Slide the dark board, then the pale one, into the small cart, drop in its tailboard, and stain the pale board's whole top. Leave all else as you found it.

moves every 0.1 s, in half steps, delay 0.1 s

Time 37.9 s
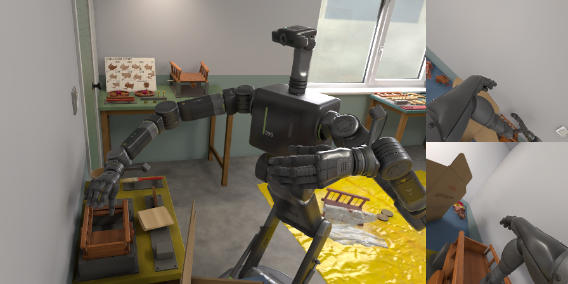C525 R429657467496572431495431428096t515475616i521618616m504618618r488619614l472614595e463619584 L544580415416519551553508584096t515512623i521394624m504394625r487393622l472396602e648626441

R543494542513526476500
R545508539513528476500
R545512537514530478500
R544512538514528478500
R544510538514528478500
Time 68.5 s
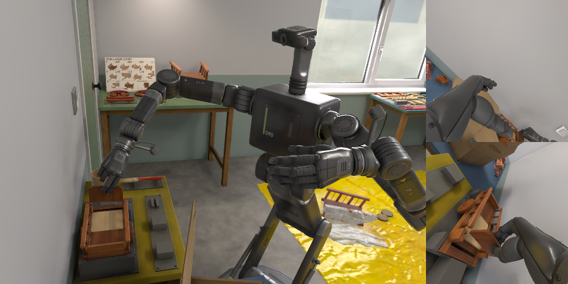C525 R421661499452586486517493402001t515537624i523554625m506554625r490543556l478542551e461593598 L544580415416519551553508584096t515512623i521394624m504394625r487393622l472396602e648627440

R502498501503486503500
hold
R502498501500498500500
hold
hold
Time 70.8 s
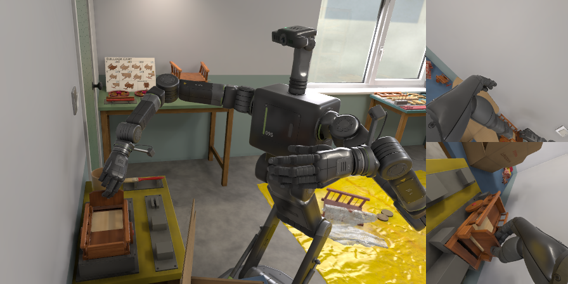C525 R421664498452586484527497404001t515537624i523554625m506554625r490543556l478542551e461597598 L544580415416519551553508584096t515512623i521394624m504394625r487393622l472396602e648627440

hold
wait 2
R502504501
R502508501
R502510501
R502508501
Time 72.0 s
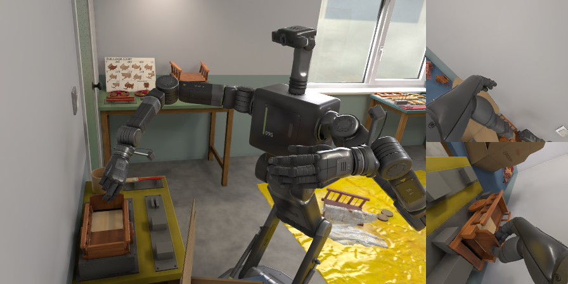C525 R421668498452586484527497404001t515537624i523554625m505554625r490543556l478542551e461599597 L544580415416519551553508584096t515512623i521394624m504394625r487393622l472396602e648627440

R500510503e500498494
R502510501
R502508501
R502506501
hold
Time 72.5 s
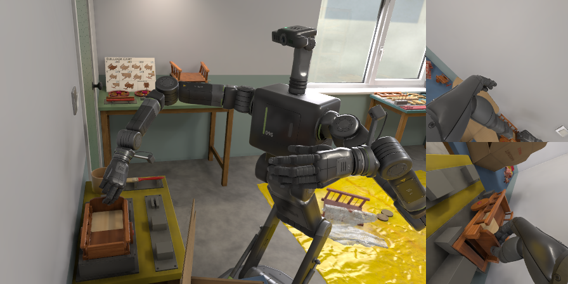C525 R421671498452586484527497404001t515537624i523554625m505554625r490543556l478542551e461599596 L544580415416519551553508584096t515512623i521394624m504394625r487393622l472396602e648627441

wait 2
Rt500511496i499494498m500495497
Rt500502500i500499500m500499500
Rt500499500i500501500m500501500
Rt500499500i500501500m500501500
Rt500498500i500502500m500502500
Rt500498500i500503500m500503500
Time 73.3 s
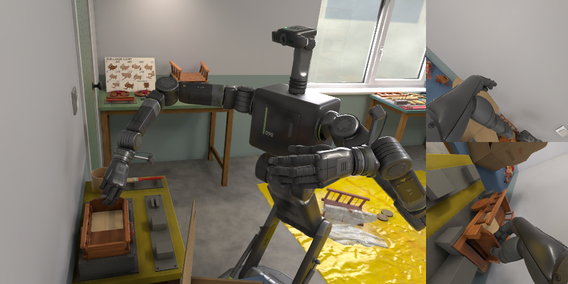C525 R421672498452586484527497404006t515535625i524556626m506556626r490543556l478542551e461600596 L544580415416519551553508584096t515512623i521394624m504394625r487393622l472396602e648627441

Rt500493500i500508500m500508500r500498502l500499502
Rt500490500i500512500m500512500r500499504l500499503
Rt500492500r500498507l501497504
Rr500499506l501499505
Rr500499503
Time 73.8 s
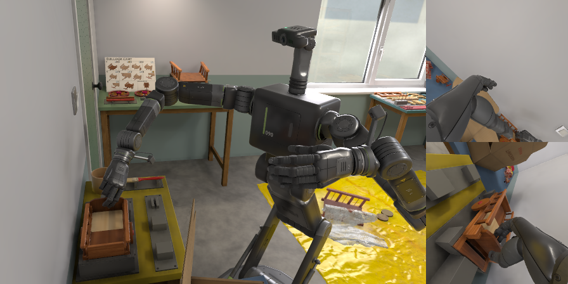C525 R421672498452586484527497404027t515525625i524568626m506568626r490541561l478539554e461600596 L544580415416519551553508584096t515512623i521394624m504394625r487393622l472396602e648627441

Rr500500502l500500503
Rr500500502
Rl500500502
Rr500500502
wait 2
R506482505
R512464508
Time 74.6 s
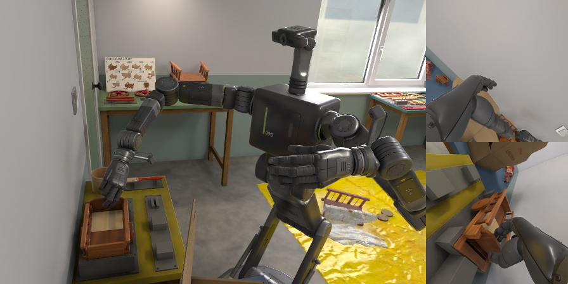C525 R421672498452586484527497404029t515524625i524569626m506569626r490541566l478539559e461600596 L544580415416519551553508584096t515512623i521394624m504394625r487393622l472396602e648627441

R523446520
R528440532
R526446534
R519462527
R510482516
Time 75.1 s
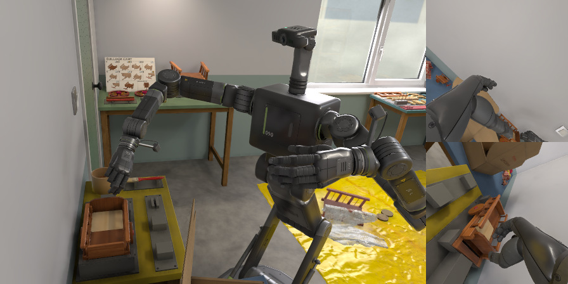C525 R426660503452586484527497404029t515524625i524569626m506569626r490541566l478539559e462593604 L544580415416519551553508584096t515512623i521394624m504394625r487393622l472396602e648627441

hold
hold
hold
hold
Rt500499500i500502500
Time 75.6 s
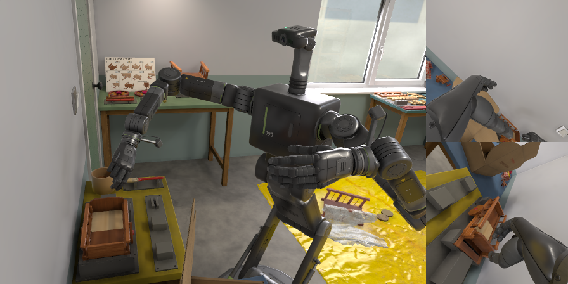C525 R427658505452586484527497404029t515524625i524569626m506569626r490541566l478539559e462592607 L544580415416519551553508584096t515512623i521394624m504394625r487393622l472396602e648627441

Rt500492501i500511502m501506501r500500503l501499501
Rt500479502i499520502m500518502r499501525l502497513
Rt501470499i498530499m499530500r497526551l499509538
Rt501472497i498526497m498525500r495552551l494540547
Rm498520498r498563528l492567527
Ri499506498l492552506
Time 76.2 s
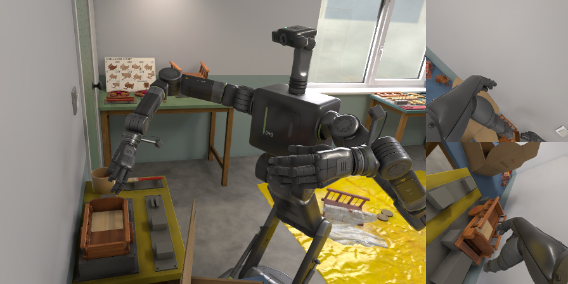C525 R427658505452586484527497404087t515496625i522600626m505596627r487562616l478548598e462592607 L544580415416519551553508584096t515512623i521394624m504394625r487393622l472396602e648627441

Rr502519498l499526494
Rm500502499r501507499l500509496
hold
Re499522510
Re498540514
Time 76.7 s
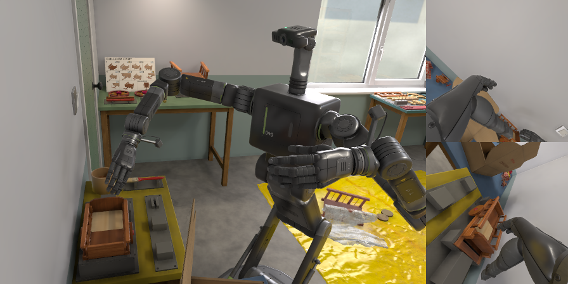C525 R427658505452586484527497404096t515488623i521603625m504606625r488607622l472604603e462592607 L544580415416519551553508584096t515512623i521394624m504394625r487393622l472396602e648627441

Re499548513 Le500498500
Re501544511
Re500544506
R502498501e502544507
Re503544508
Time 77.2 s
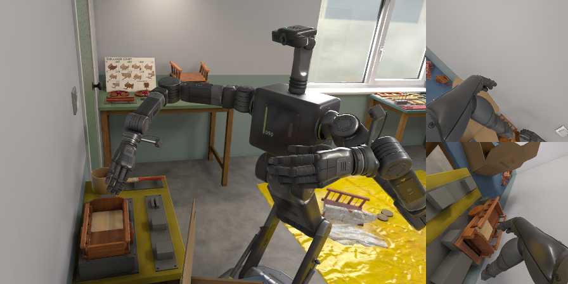C525 R427658505452586484527497404096t515488623i521603625m504606625r488607622l472604602e462603609 L544580415416519551553508584096t515512623i521394624m504394625r487393622l472396602e648626441

Re503544503
Re504544501
Re506546500
Re507546498
Re508546497
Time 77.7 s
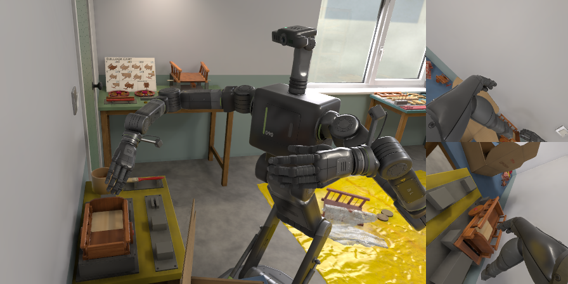C525 R427658505452586484527497404096t515488623i521603625m504606625r488607622l472604602e463615610 L544580415416519551553508584096t515512623i521394624m504394625r487393622l472396602e648626440

Re508544494
Re509548489
Re512550489
Re513552485
Re514552483
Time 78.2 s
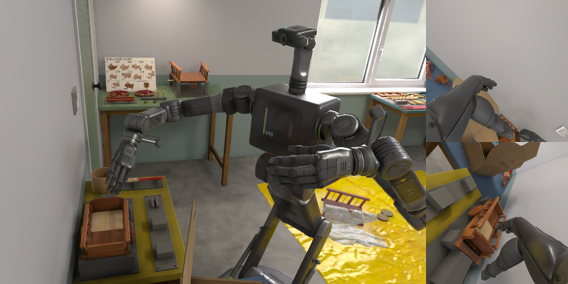C525 R427658505452586484527497404096t515488623i521603625m504606625r488607622l472604602e465627608 L544580415416519551553508584096t515512623i521394624m504394625r487393622l472396602e648626441

Re517552480
Re520552475
R502498504t500502500i500498500m500497500r500497500l500498501e521550476
R506500521498498496500t500508501i500492500m500491500r500491500l501494503e516534500
R510498540495494490500t500513501i500490500m500488500r500488500l501492504
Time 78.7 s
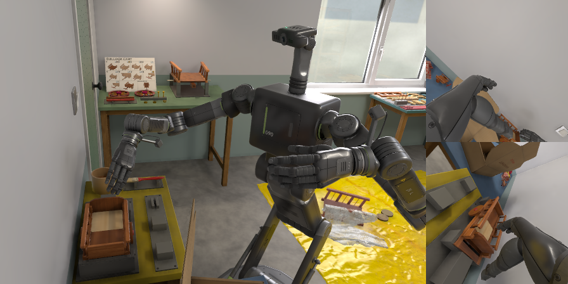C525 R427658505452586484527497404096t515489623i521602625m504606625r488606622l472604603e470640603 L544580415416519551553508584096t515512623i521394624m504394625r487393622l472396602e648626441

R515500571490492484500t500515501i500492499m500488500r500488500
R518502595487490478500t500513500i500491499m500488500r500488500l500495502
R522504612485488474500t500512500i500488500m500488500r500488500l500494503
R523504613484488473500t500513500i500488500m500488500r500488500l500489503
R525508615484486473500t500512500i500488500m500488500r500488500l500486502
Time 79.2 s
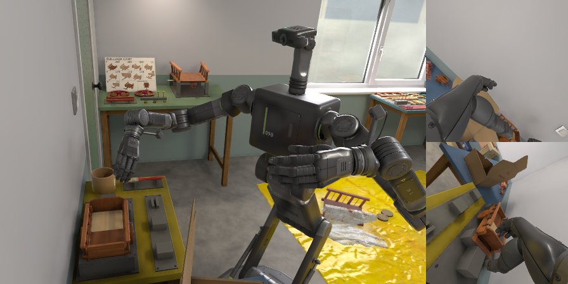C525 R431659523467590473533484407063t515508624i521586625m504587625r488587622l472594607e475640621 L544580415416519551553508584096t515512623i521394624m504394625r487393622l472396602e648627441

R525514615485486471500t500510500i500488500m500488500r500488500l500486501
R525522612485488471500t500509500i500489500m500488500r500488500l500489500
R523532608484488473500t500507500i500495500m500495500r500495500l500490500
R521542606484488473500t500502500i500496500m500495500r500496500l500496500
R520552602485488474500i501500500m500499500l500496500
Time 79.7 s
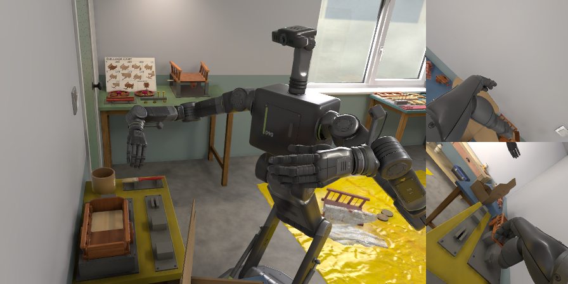C525 R438663551492591458537464414030t515524625i521569625m504569625r488570622l472574610e486637642 L544580415416519551553508584096t515512623i521394624m504394625r487393622l472396602e648627440

R519558594489488477500t500503499i500497500m500498500
R518560582490490478500t500502500i500499500
R514550563493492483500t500504499i500497499
R511534542495494488500t500510498i500495499m500497499
R507516519t499500500i500501500m500499500
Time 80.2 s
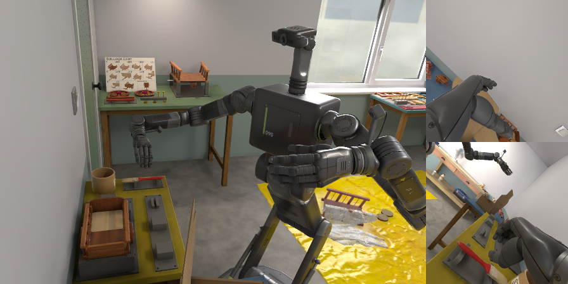C525 R443676573513585449536448422025t516526624i521566625m504567625r488568622l472570610e494644646 L544580415416519551553508584096t515512623i521394624m504394625r487393622l472396602e648627440

R503506505m500501500
Rm500501501
Rm500501500
R500500500
R500504500498500499500t501501500m500499500r500497500l500498500
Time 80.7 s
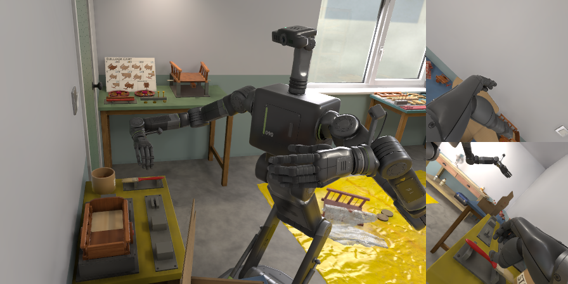C525 R444679576516584448535446424025t515527624i521567625m504567625r488568622l472570610e494645645 L544580415416519551553508584096t515512623i521394624m504394625r487393622l472396602e648627440

R500512500493500499500t501505499i500498500m500498500
R500524497486500495500t500501500i500499500r500498500
R500536497478500494500t500503500i500499500
R501542496476500495500t501508498i500496499m500498499
R501538493480500496500t500501500i500499500m500499500
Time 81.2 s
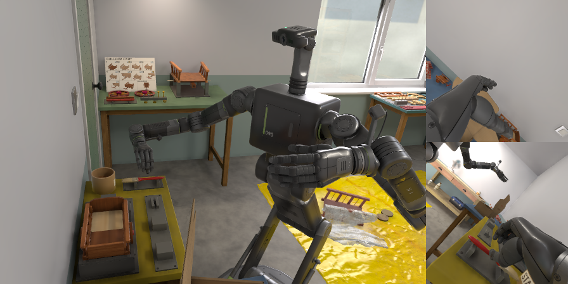C525 R444684575519577439533436430020t515530624i521566625m504565625r488565622l472568610e495649642 L544580415416519551553508584096t515512623i521394624m504394625r487393622l472396602e648627440

R502532489487498497500t500504499i500497500m500498500
R505524486t499495502i500501501m500501501
R506520484t499500501i500497500m500496500r500495500l500494500
R506518481t500501501i500496500m500495500
R505514486t500504500i500495500r500495500l500494500
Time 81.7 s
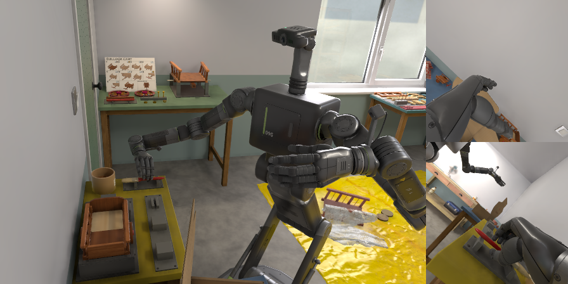C525 R445692572521571433532430436016t515531624i521563625m504562625r488563622l472565610e494655635 L544580415416519551553508584096t515512623i521394624m504394625r487393622l472396602e648627440

Rt500504500i500496500m500495500r500495500l501493499
Rt500504500i500495500m500495500r500495500l500493500
R500498500t500504500i500495500m500495500r500495500l500494500
Rt500504500i500495500m500495500r500495500l500495500
Rt500504500i500495500m500495500r500495500
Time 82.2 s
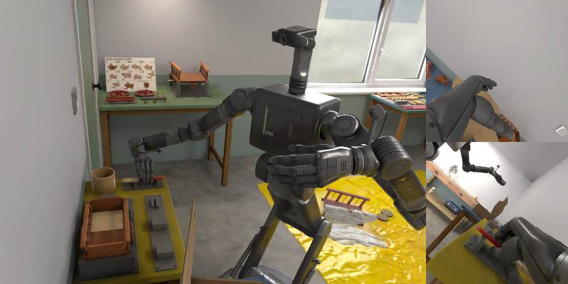C525 R445693571521571433532430436002t515537624i521555626m504554625r488555622l472555610e495656634 L544580415416519551553508584096t515512623i521394624m504394625r487393622l472396602e648627440

Rt500502499i500498499m500500499r500494500l501497500
Rt501509497i499495498m500500499
R500500497t502515494i499492496m500499498
Rt502516494m500497499l500498499
Ri500491497
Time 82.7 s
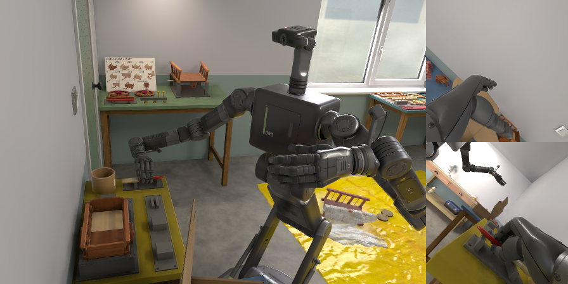C525 R445693570521571433533430436000t516541623i521553625m504551624r488549622l472553610e495656634 L544580415416519551553508584096t515512623i521394624m504394625r487393622l472396602e648627440

Rt501512496l501497499
Ri499490496
R500498500t501513495i499489495m500498499
R500486500t501515494i499488495
R500472497500502497500t501516493r500499500
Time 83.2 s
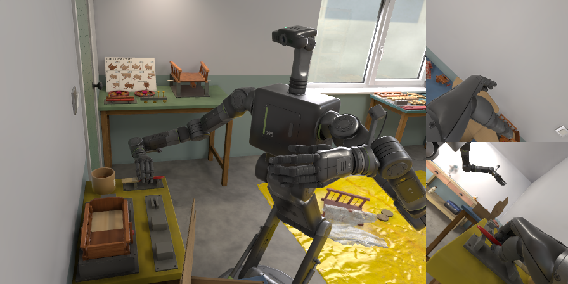C525 R445693570521571433533430436000t516542623i521553625m504550623r488549622l472553610e495657634 L544580415416519551553508584096t515512623i521394624m504394625r487393622l472396602e648627440

R500462494498508490500e507492517
R501458490495512482500t501515494i498488495l500497499e513494519
R502452486491518476500
R500446482490520472500
R497442482489522470500
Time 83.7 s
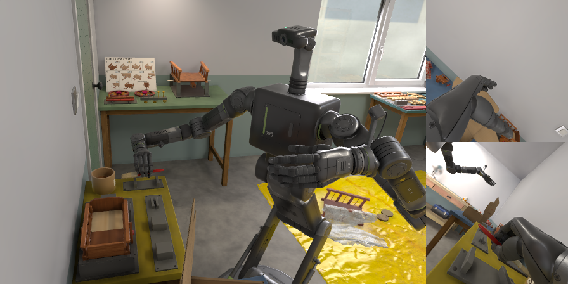C525 R445682568523566428517425436000t516543623i521554625m504549623r488548622l472551609e497656638 L544580415416519551553508584096t515512623i521394624m504394625r487393622l472396602e648627441

R495442482491522468500
R493444483492522469500
R490444484491522471500
R488444484489524470500t500514494l502497499e527516502
R486446485489524470500e526516501
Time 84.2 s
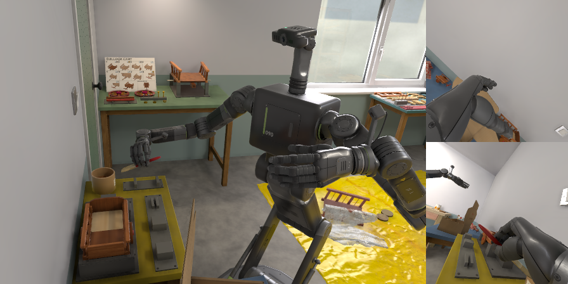C525 R443668563525554419483420442000t516543623i521554625m504549623r488548622l472551609e503657642 L544580415416519551553508584096t515512623i521394624m504394625r487393622l472396602e648627440

R482450487492522469500e520510501
R475454486492522469500e514510499
R468462485491522471500e509516489
R462468488489524470500e506512490
R458470490489524470500
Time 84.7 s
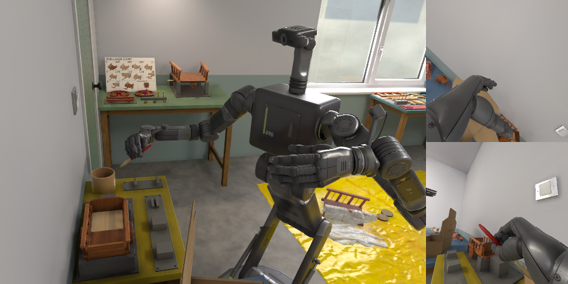C525 R437656559521541411452425454000t516543623i521554625m504549623r488548622l472550609e507660641 L544580415416519551553508584096t515512623i521394624m504394625r487393622l472396602e648627441

R455472490489522470500
R455476490491522471500
R454478492492522469500
R451478495492524469500
R450478496492524469500
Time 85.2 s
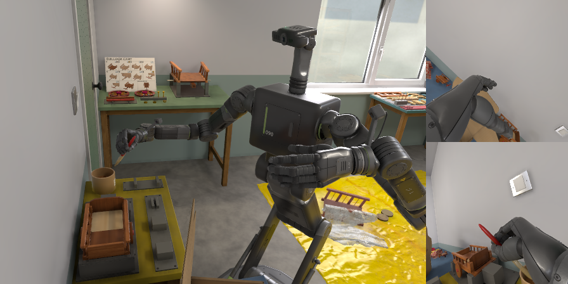C525 R425649557512529405426440472000t516543623i521554625m504549623r488548622l472550609e506659641 L544580415416519551553508584096t515512623i521394624m504394625r487393622l472396602e648626441

R452480498491524471500t500513495i499487494l501498499
R450482499491522471500
R452484500491520471500e479476508
R456486502492520472500e478474510
R467490501496516480500e482474511
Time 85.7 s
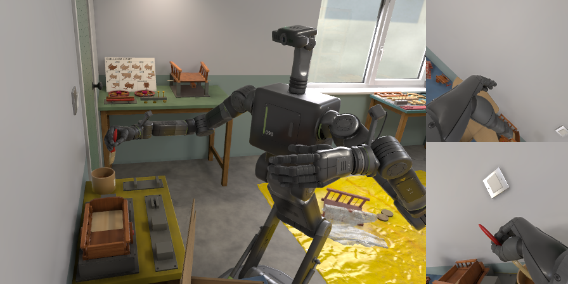C525 R412644556500520402409460492000t516543623i521553625m504549623r488548622l472550609e501654643 L544580415416519551553508584096t515512623i521394624m504394625r487393622l472396602e648626441

R477494502498512487500e485476511
R489496501498506493500e492486506
Re496496502
hold
hold
hold
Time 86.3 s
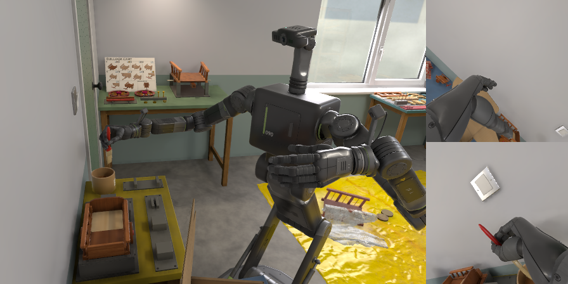C525 R408643556495519402405468499000t516543623i521553625m504549623r488548622l472550609e498650645 L544580415416519551553508584096t515512623i521394624m504394625r487393622l472396602e648626441

R491512492
R482528487
R479548484
R484562488
R491570492e510544455
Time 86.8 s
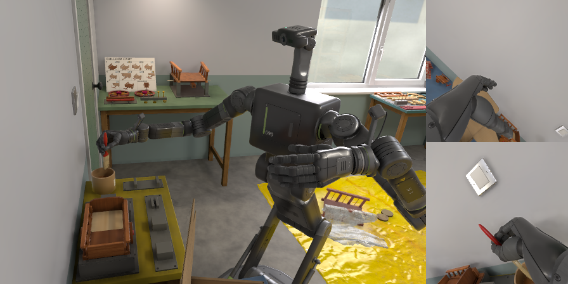C525 R404650554495519402405468499000t516543623i521553625m504549623r488548622l472550609e497654639 L544580415416519551553508584096t515512623i521394624m504394625r487393622l472396602e648626441

R497570497e513538461
R500558500e512530468
R502542501e508522475
R502524501e505512486
Rt499512495i499488495e501504496
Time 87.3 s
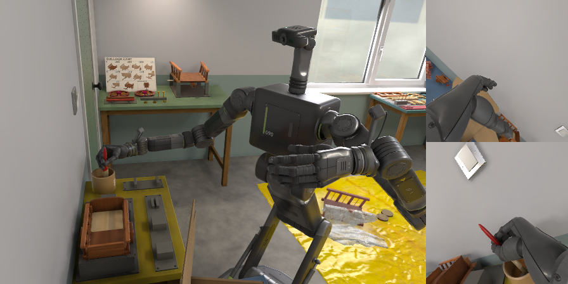C525 R404665553495519402405468499000t516543623i521553625m504549623r488548622l472550609e500663630 L544580415416519551553508584096t515512623i521394624m504394625r487393622l472396602e648626441

hold
hold
R501478498
R501456498
R500426497
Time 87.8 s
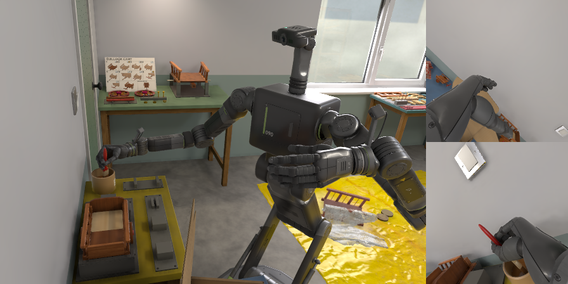C525 R404663553495519402405468499000t515543623i521553625m504549623r488548622l472550609e500663630 L544580415416519551553508584096t515512623i521394624m504394625r487393622l472396602e648626441

R500410494
R505404473502510501500
R515414447502520501500
R523430419500528503500e444400536
R525448408500534503500e432410502
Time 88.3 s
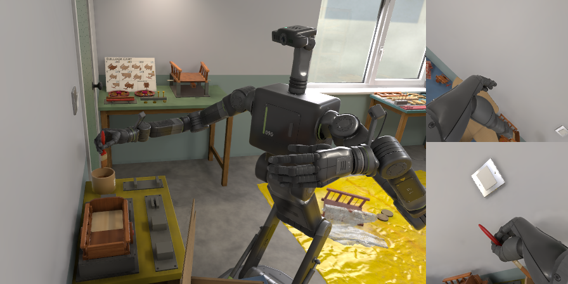C525 R405642546486519403406467507000t515543623i521553625m504549623r488548622l472550609e494649641 L544580415416519551553508584096t515512623i521394624m504394625r487393622l472396602e648626441

R523466401502538501500
R520472395503538503500
R521480385505536504500
R520486380507532504500e476576360
R519490378509530505500e491576343
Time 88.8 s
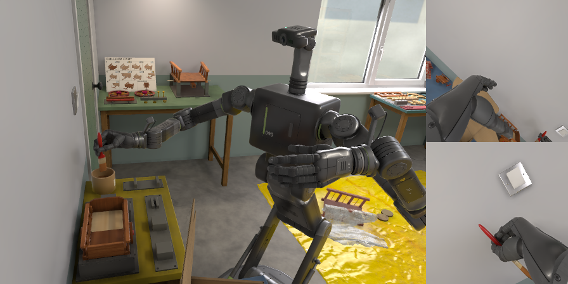C525 R410634519456520412413464535000t515543623i521553625m504549623r488548622l472550609e479642629 L544580415416519551553508584096t515512623i521394624m504394625r487393622l472396602e648626440

R517494380508528507500
R517496380508526507500
R517496380508526507500
R518508385509526508500
R517528395511522509500
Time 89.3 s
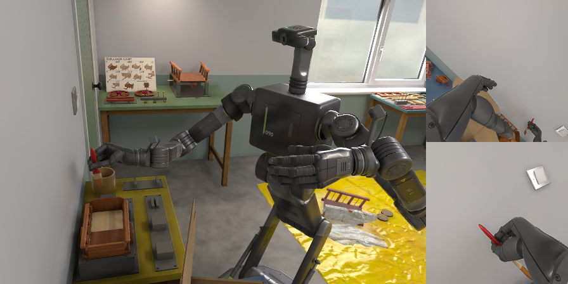C525 R414633488436523427426457551000t515543623i521553625m504549623r488548622l472550609e480655588 L544580414416519551553508584096t515512623i521394624m504394625r487393622l472396602e648626441

R516558429509514511500e527502415
R514580469509508511500e522512466
R506580502508502509500
R502560513508500507500
R499530513
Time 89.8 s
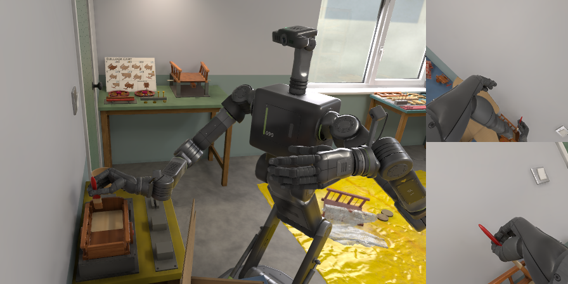C525 R417650476427522435435446554000t515543623i521553625m504549623r488548622l472550609e486657570 L544580414416519551553508584096t515512623i521394624m504394625r487393622l472396602e648626440

hold
R500500503
hold
hold
hold
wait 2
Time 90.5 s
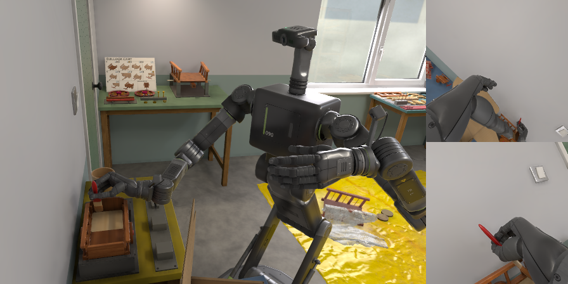C525 R416652477427523435436445553000t515543623i521553625m504549623r488548622l472550609e487658571 L544580415416519551553508584096t515512623i521394624m504394625r487393622l472396602e648626441

R500498506
hold
hold
Rt499511496l501497499
hold
hold
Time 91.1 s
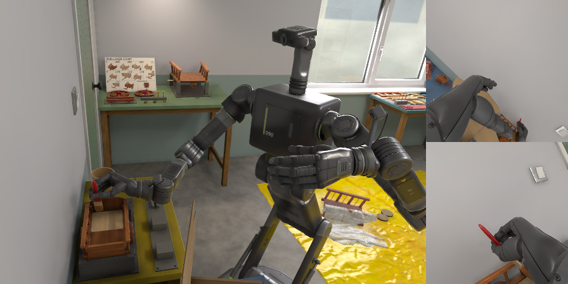C525 R417652478427523435436445553000t515543623i521553625m504549623r488548622l472550609e487659571 L544580414416519551553508584096t515512623i521394624m504394625r487393622l472396602e648626441

R500510518499500504500
R498524530499500507500
R498524527
R499512510
R503504487499500502500
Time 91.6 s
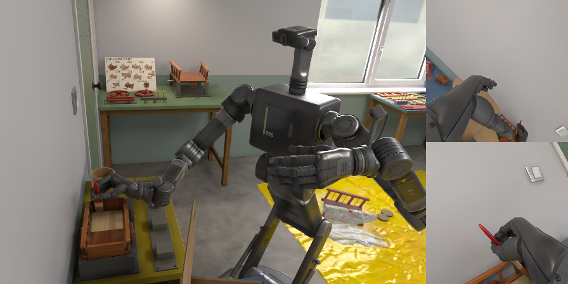C525 R416656481426520435437443553000t515542623i521553625m504549623r488548622l472549609e487660574 L544580415416519551553508584096t515512623i521394624m504394625r487393622l472396602e648626441

R507502471
R512500452
R515498444
R517498435
R517498435e518474428
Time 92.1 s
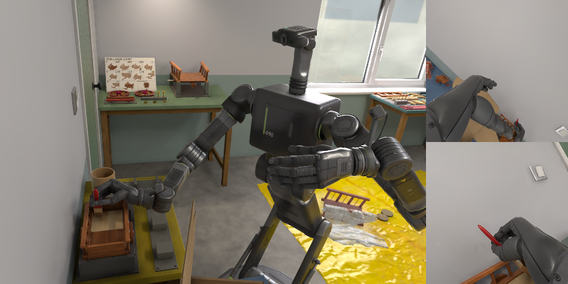C525 R418657473426520435438443553000t515542623i521553625m504549623r488548622l472550609e490659565 L544580414416519551553508584096t515512623i521394624m504394625r487393622l472396602e648626440

R518498436l503496498e521468428
R516498442e524468430
R510498464
hold
hold
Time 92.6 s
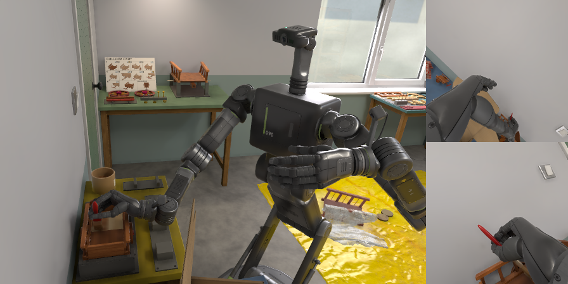C525 R422657457426520435438443553000t515542623i521553625m504549623r488548622l472550609e495652549 L544581414416519551553508584096t515512623i521394624m504394625r487393622l472396602e648626441

R499498504
hold
hold
hold
R500498503
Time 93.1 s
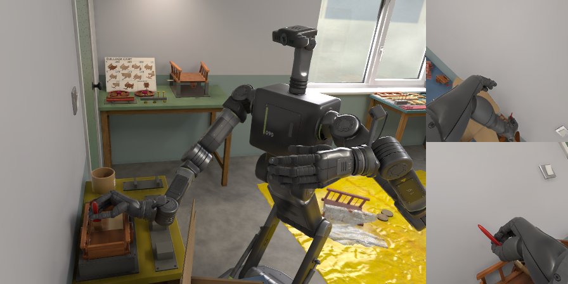C525 R422657457426520435438443553000t515542623i521553625m504549623r488548622l472550609e495652549 L544580415416519551553508584096t515512623i521394624m504394625r487393622l472396602e648626441

hold
R499492507
R498482517
R493476542498500499500
R487480573
R481490595
